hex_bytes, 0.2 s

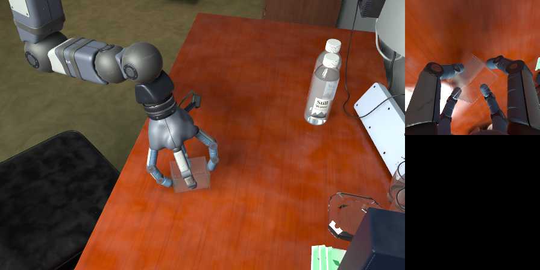R -23 626 534, 32 93 -21, 17 -27 -95, 51, tips 0 -33 146, 46 0 147, 0 34 147, -46 0 146. Camera 659, 1 70 72, 100 -1 0

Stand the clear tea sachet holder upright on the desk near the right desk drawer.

8018027FC800800800A5B8007F08028118028038018178057F4802801
